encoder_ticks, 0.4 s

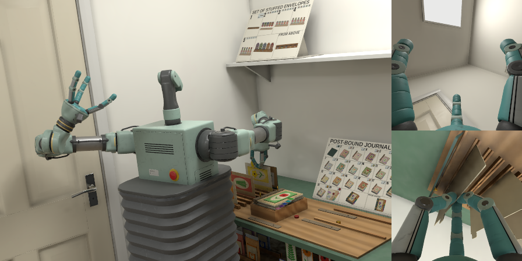R joints 87 1 -86 48 -121 97 31, 636 31 152, 7 17 -98, -97 23 -3, 0, tips 0 -8 146, 5 3 145, -5 3 146. L joints 83 142 82 105 -82 86 -95, -262 80 680, 53 -39 75, 43 -64 -64, 142, tips 0 82 147, 71 -41 147, -71 -41 147. Torso joints 401. Base. Camera -1237 -1199 756, 74 64 -17, 64 -76 -11
3032,2057,1069,2592,670,3149,2397,0,0,-8,146,5,3,145,-5,3,146,2987,3669,2986,3246,1115,3025,968,142,0,82,147,71,-41,147,-71,-41,147,401,0,0,2048

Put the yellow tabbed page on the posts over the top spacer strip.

3035,2228,1175,2815,701,3130,2452,24,0,13,133,-20,-12,124,20,-11,124,2990,3670,2988,3248,1117,3026,970,142,0,82,147,71,-41,147,-71,-41,147,405,0,0,2048
